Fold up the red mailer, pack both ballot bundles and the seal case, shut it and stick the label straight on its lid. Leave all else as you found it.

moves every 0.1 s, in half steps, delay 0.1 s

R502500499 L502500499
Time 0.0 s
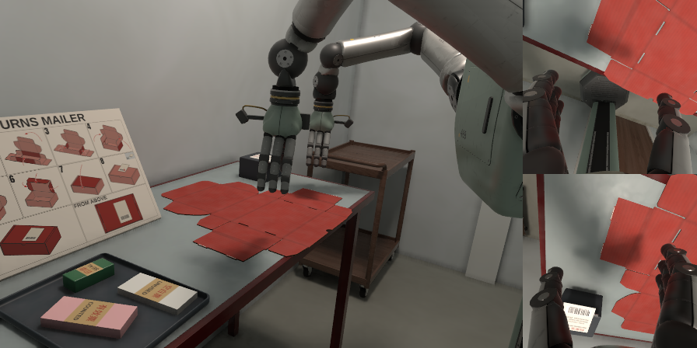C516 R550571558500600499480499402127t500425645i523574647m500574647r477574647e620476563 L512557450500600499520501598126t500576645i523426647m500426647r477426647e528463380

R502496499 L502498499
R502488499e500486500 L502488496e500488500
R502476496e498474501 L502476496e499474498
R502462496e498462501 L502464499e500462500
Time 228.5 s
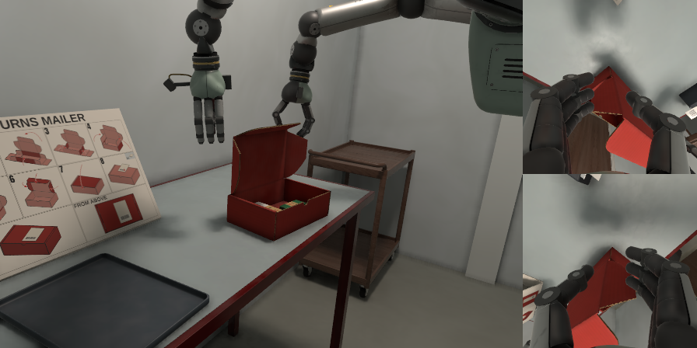C516 R525550548492599491599509507043t500469645i523529647m500529647r477529647e602453543 L473545483508599509491491599043t500531645i523471647m500471647r477471647e495447410

L504520499
hold
L502500499500500500500
hold
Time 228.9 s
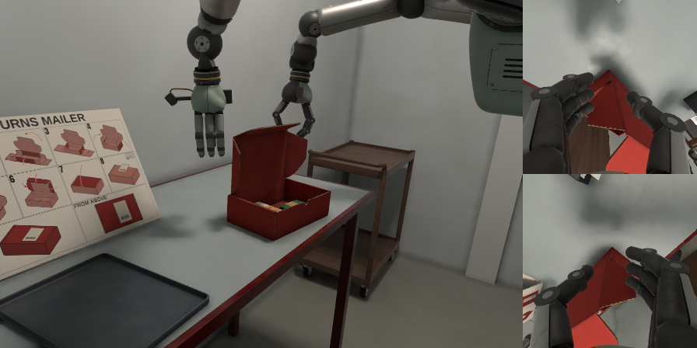C516 R525550548492599491599509507043t500469645i523529647m500529647r477529647e602453543 L473551483508599509491491599043t500531645i523471647m500471647r477471647e494451411

hold
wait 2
R505500497 L503500501
hold
hold
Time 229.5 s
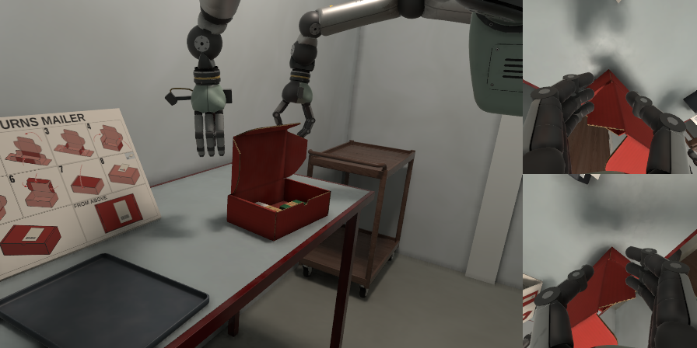C516 R526550547492599491599509507043t500469645i523529647m500529647r477529647e602453543 L473551483508599509491491599043t500531645i523471647m500471647r477471647e494451411

hold
R501502483 L514500500
R500502467 L529500505
R499502455 L539498508
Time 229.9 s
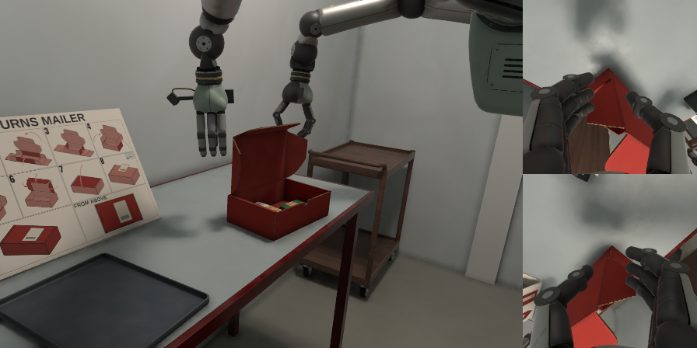C516 R526550545492599491599509507043t500469645i523529647m500529647r477529647e602453544 L475551484508599509491491599043t500531645i523471647m500471647r477471647e494450411

R498502449 L542500509
R497504447 L544500512
R493502449 L541502516
R487500454 L537502521
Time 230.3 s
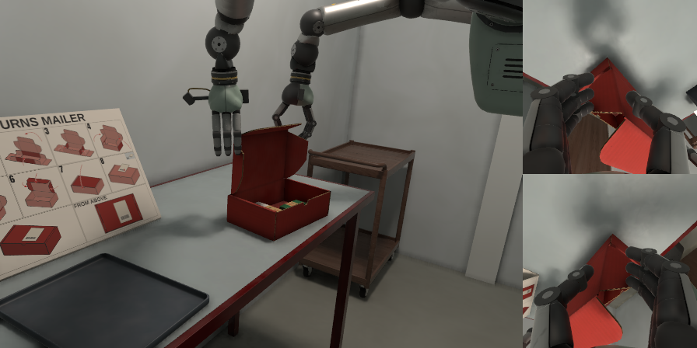C516 R525551535492599491599509507043t500469645i523529647m500529647r477530647e602453543 L484551486508599509491491599043t500531645i523471647m500471647r477470647e494450411

R487502461 L533502517
R501510468502500503500r500499500 L531508504503500505500
R519520471507500507500 L532520486508500509500
R534530468510500512500 L537530473510500512500r500502500
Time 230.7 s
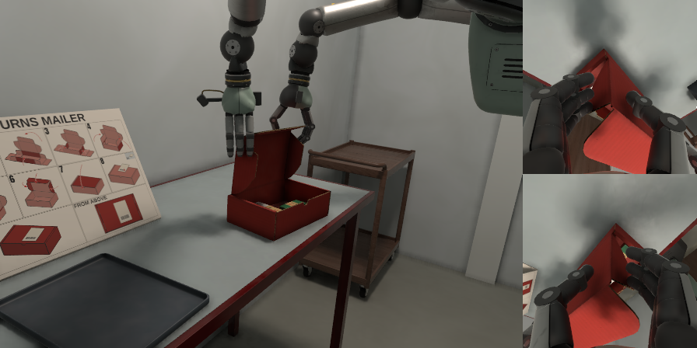C516 R524552527491599492599510507043t500469645i523529647m500529647r477531647e600454542 L491552488505599511492490599043t500531645i523471647m500471647r477469647e495450413

R540536462514500517500r500498500 L543536467514500515500
R540544462519500521500 L545544466518500520500r500502500
R538550466520500523500 L540550467520500523500e489522464
R535556470522500526500 L537556469522500526500t500499500
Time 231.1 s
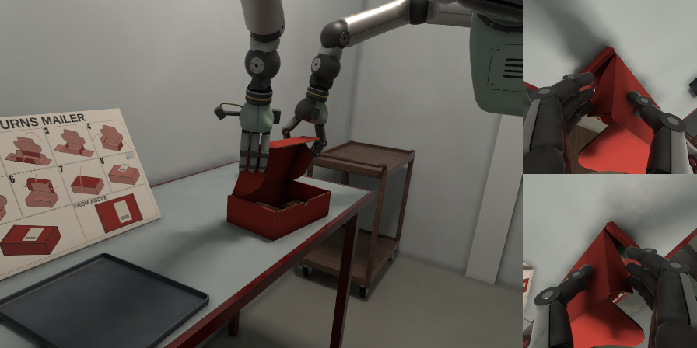C516 R531560520477597504597522509044t500469645i523529647m500529647r477530647e607457547 L499560482493597522494478597044t500532645i523471647m500471647r477469647e491454403

R531558475524500525500 L533558474522498526500r500503500
R526552481521500522500r500497500e492532498 L525552479520498523500
R517542486515500516500 L516542485515500516500t500498501e493546485
R511526491508500509500 L509526492508500509500e497534488
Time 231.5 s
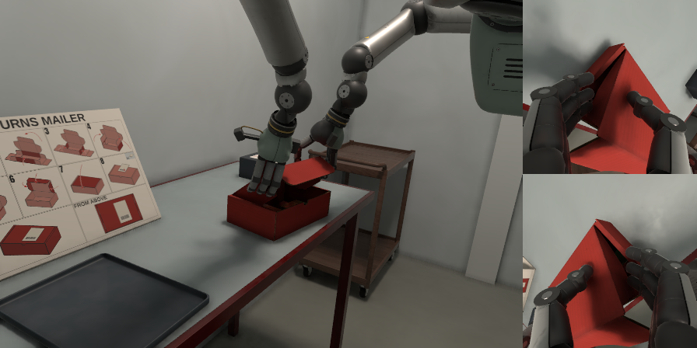C516 R537570515460590518592538514044t500468645i523529647m500529647r477531647e608464549 L504571477476590536499462593044t500532645i523471647m500471647r477469647e490461398

R505512497502500503500r500496499 L504510495502500503500r500504499
Lt500497500
Rt500502500
Lr500504499
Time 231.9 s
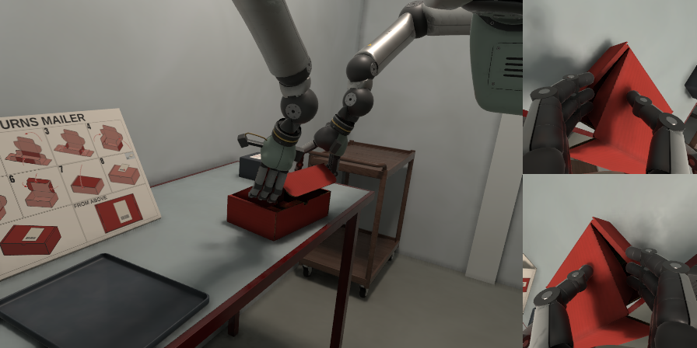C516 R538572514457588520590540514044t500468645i523529647m500529647r477530647e608466549 L505572477474588539500460592043t500532646i523471647m500471647r477470647e489465397

Lt500497499
R507492507t500498500i500504500m500504500r500501499
R518472520t500493500i500507500m500507500r500505499
R523444521t500491500i500508500m500508500r500508499 Lt500497499
R520418509497504499500t500494500r500508499
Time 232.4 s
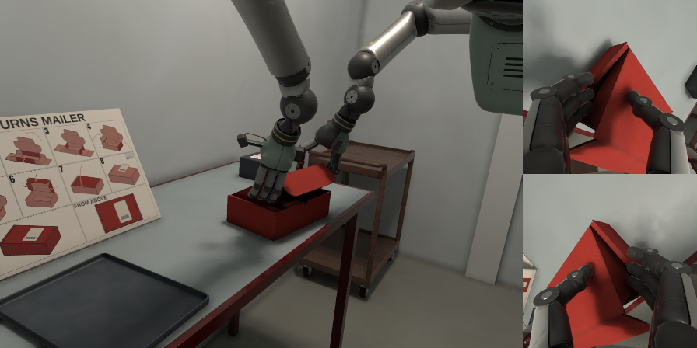C516 R539570516458588520591540514049t500466645i523532647m500533647r477532646e611464550 L505572477474588539500460592043t500532645i523471647m500471647r477470647e489465397

R512420492495514496500r500504500 L502502499
R505450478490526492500
R499478469486532490500r500500501
R495492467486534490500e459486474
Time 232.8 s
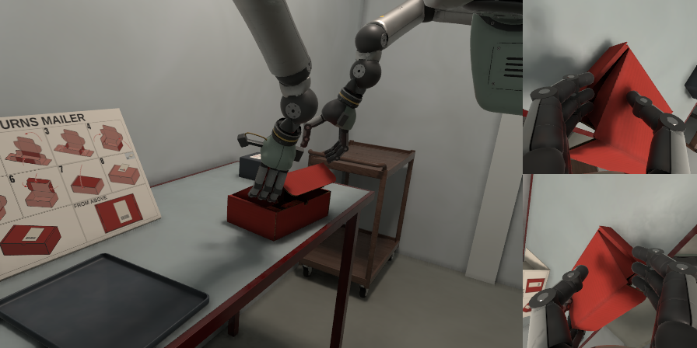C516 R542555516462590520592538504060t500461645i523538647m500538647r477538646e613454550 L505572477474588538500460592043t500532645i523471647m500471647r477471647e489465397

R495498467486534490500 Lt500496499
R496500469486534490500
R495500467485534491500
R498502468485534491500
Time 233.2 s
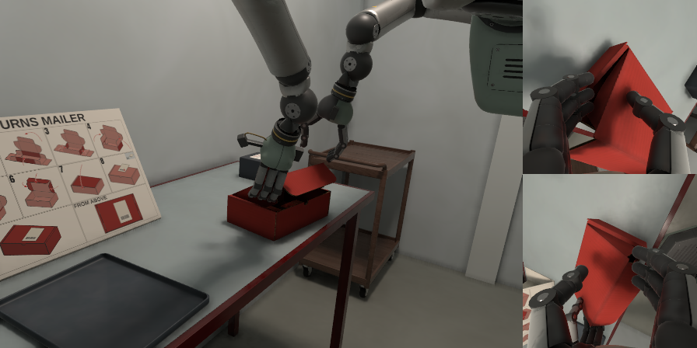C516 R541554509474595518592530476060t500461645i523538647m500538647r477538647e604453545 L505572477474589538500460592043t500532645i523471647m500471647r477471646e489465397

R497502466486534493500
R495504467487534492500
R489510462487532492500e464506471
R482522454487532492500e459494462
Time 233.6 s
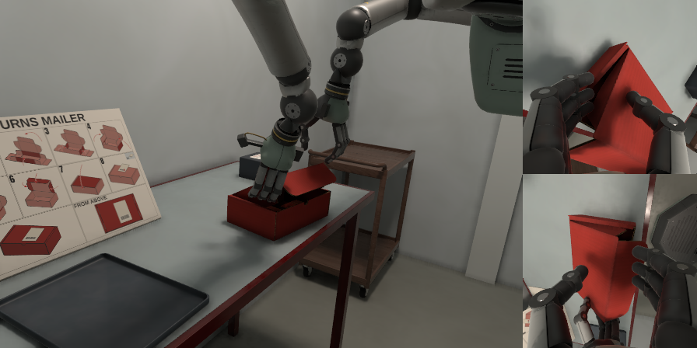C516 R541554502484598513584520450060t500461645i523538647m500538647r477538647e598455541 L505572477474589538500460592043t500532645i523471647m500471647r477471646e489465397

R474532450488524493500
R468542451493512497500 Lt500496500
R475542469
R488534489
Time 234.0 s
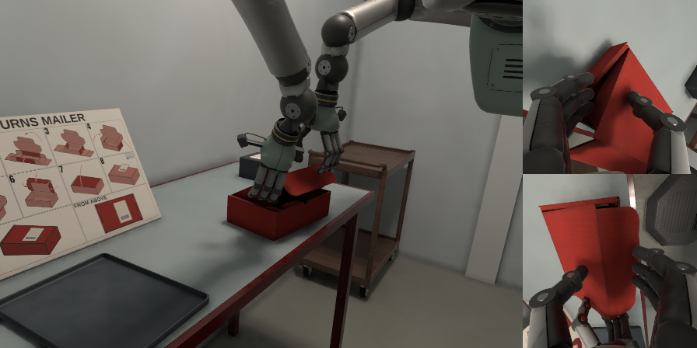C516 R535561492491599508575512435060t500461645i523538647m500538647r477538647e589458532 L505572477474589538500460592043t500532645i523471647m500471647r477471646e489465397

R496522501 L492494495
L478480488
L458466498500498500500t500496499r500502500
L440458522499496498500t500501500
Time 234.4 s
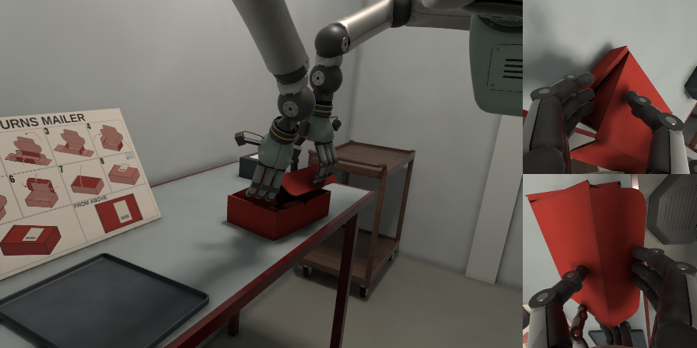C516 R533565490491599508575512435060t500461645i523538647m500538647r477538647e587461531 L503571475474589538500460592041t500529645i523471647m500471647r477471646e489464394

L438468540496488493500t500503500r500499500
L450484547492478488500
L463496543491472487500r500498500e510492563
L472504537490472485500
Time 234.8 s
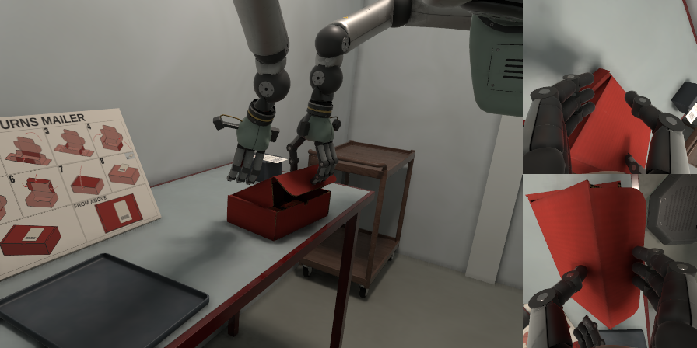C516 R533565490491599508575512435060t500460645i523538647m500538647r477538647e587461531 L490564482475591533490463592041t500530645i523471647m500471647r477472646e489460397

L477508534490472485500
L477510531490470485500
L477510531490470485500
L477508534490470485500
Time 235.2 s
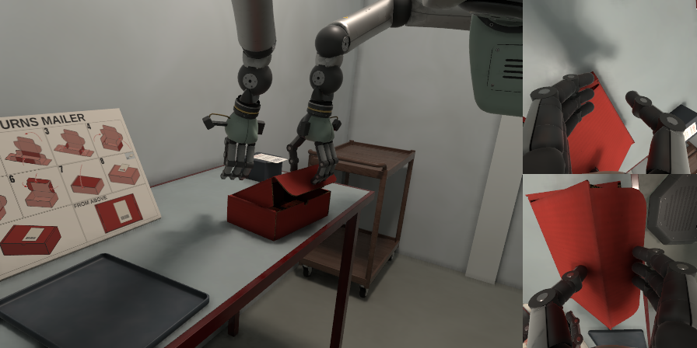C516 R533565490491599508575512435060t500460645i523538647m500538647r477538647e587461531 L484566490480596521466473590042t500531645i523471647m500471647r477471646e492461410

L479508533490470485500
L477508531490470485500
L477512531490472485500
L480512535490472485500
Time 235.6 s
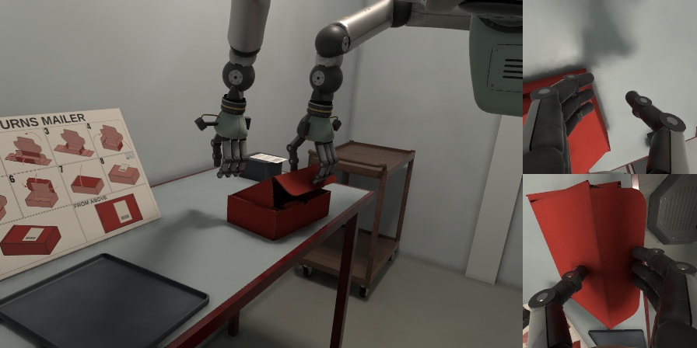C516 R533565490491599508575512435060t500460645i523538647m500538647r477538647e587461531 L479567497488599510444485581042t500531645i523471647m500471647r477471646e497465423

L490516540490472485500
L504522543492476488500
L515526545493482493500e588544598
L535530554495488496500e595544591
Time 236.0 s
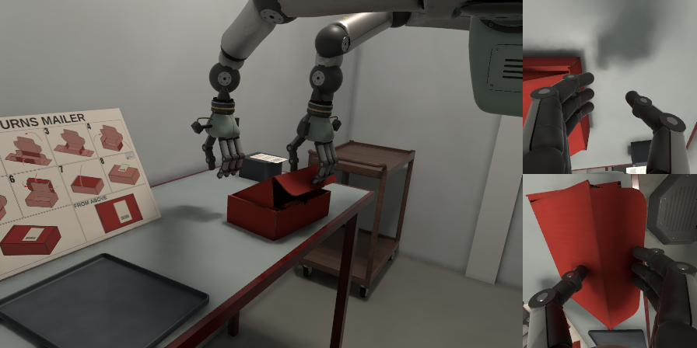C516 R533565490491599508575512435060t500460645i523538647m500538647r477538647e587461531 L477571505498600502428497569042t500531645i523471647m500471647r477471646e509473441

L552530557e590550568
L545524540
L520510516
hold
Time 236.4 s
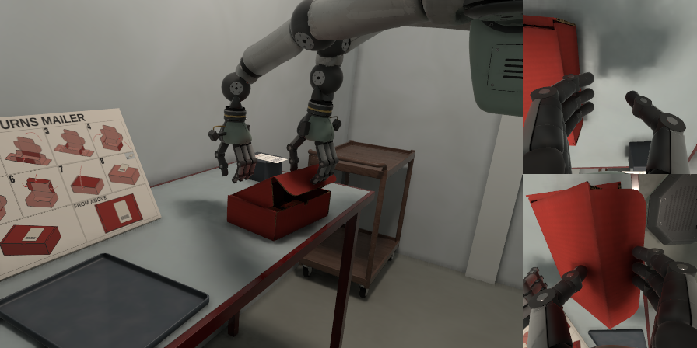C516 R533565491491599508575512435060t500460645i523538647m500538647r477538647e587461531 L486577516500600500424500565042t500531645i523471647m500471647r477471646e527482456

hold
hold
hold
L507506503508500495500
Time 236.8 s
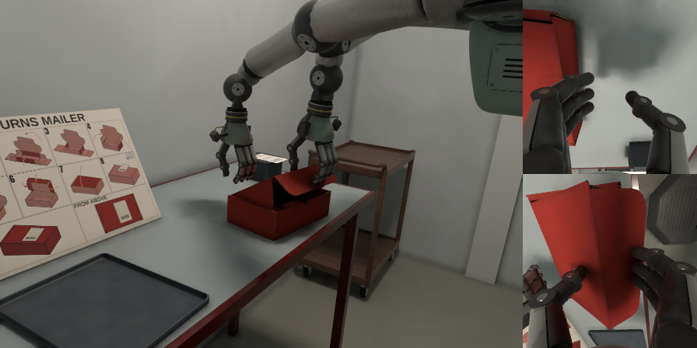C516 R533565490491599508575512435061t500460645i523538647m500538647r477538647e587461531 L486577517500600500424500565042t500531645i523471647m500471647r477471646e527482456

L512510507516500487500
R501502497t500501499 L515512509520500482500
L518512512521500481500
L519514514522500483500
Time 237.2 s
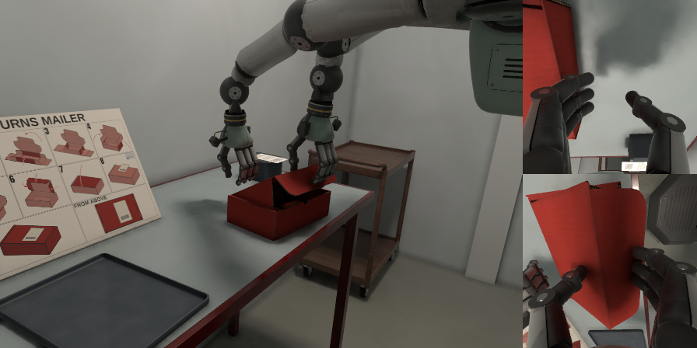C516 R533565490491599508575512435061t500460645i523538647m500538647r477538647e587461531 L488579518508599509424500565042t500531645i523471647m500471647r477471646e521482452

L519514514522500483500
Rt500501500 L518512512520500482500
L515512509519500485500
Rt500501501 L520516501511500491500
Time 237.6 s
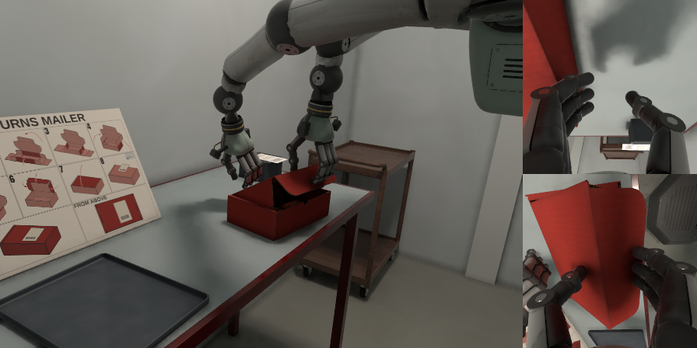C516 R533565490491599508575512435061t500460644i523538647m500538647r477538647e587461531 L492582522520595524424500565042t500531645i523471647m500471647r477471646e513485444

L522516493
L517510494502500499500
L507504496
hold
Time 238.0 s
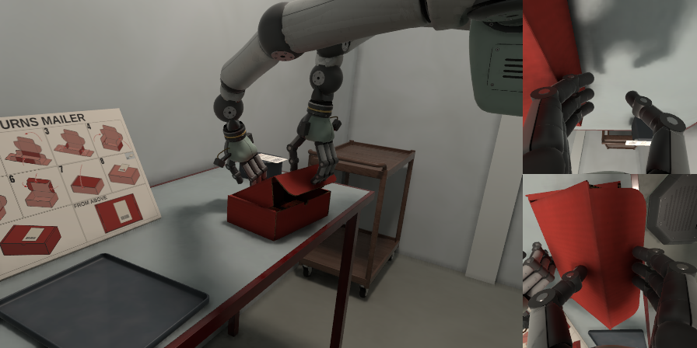C516 R533565490491599508575512435061t500460645i523538647m500538647r477538647e587461531 L496585522524593528424500565042t500531645i523471647m500471647r477471646e510487439

hold
R503506501505500504500
R502510503510498512500
R497516507516498518500
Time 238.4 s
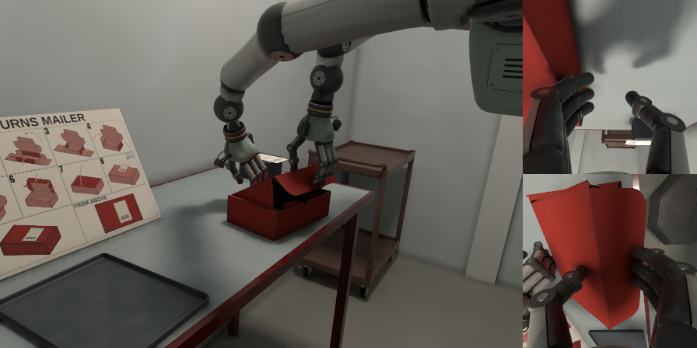C516 R533565490490599509575514435060t500460645i523538647m500538647r477538647e587461530 L496585522525593529424500565042t500531645i523471647m500471647r477471646e510487439

R492522510519500521500
R485522514514500515500
R482520516507500507500r500499500
R480518518500500500500
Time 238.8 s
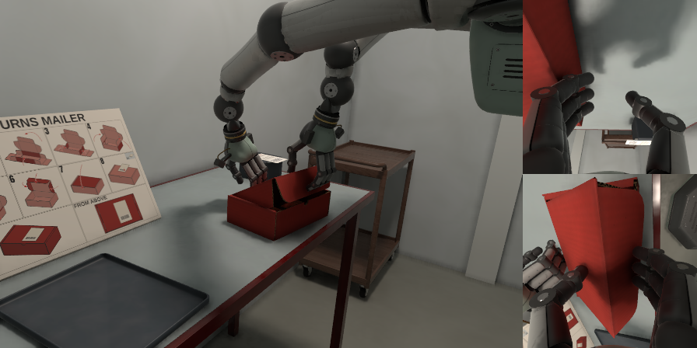C516 R531569493477595520573530438060t500461645i523538647m500538647r477539647e585463529 L496584522525593529424500565042t500531645i523471647m500471647r477471646e510487439

R485514517496500498500t500499500
R490508511496500498500m500499500
hold
Rr500498500
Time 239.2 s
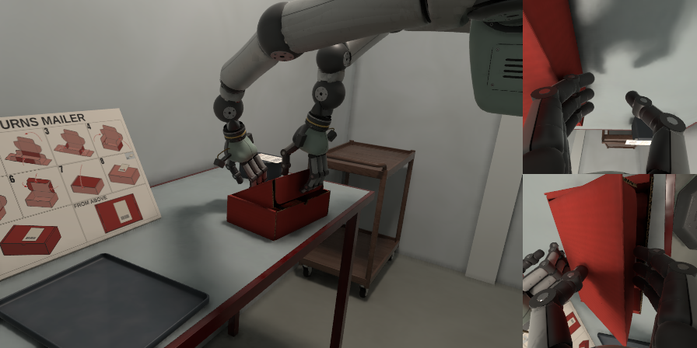C516 R527572496478596518573529438061t500461645i523539647m500539647r477539647e586465529 L495584522525593529424500565042t500531645i523471647m500471647r477471646e510487439

Ri500499500
R500502500501500502500m500498500 Li500498500
R503512498506500506500
R508522495508500509500
R510524493r500497500 Li500497500
